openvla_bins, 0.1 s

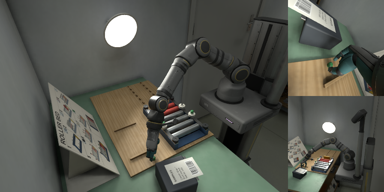R 38 246 735, 4 83 56, -37 53 -76, 15, tips 13 20 104, 13 59 106, 6 37 62. Base. Camera 647, -4 -83 -55

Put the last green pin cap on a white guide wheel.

129 129 129 128 128 128 28 128 130 128 128 126 128 128 128 128 128 128 128
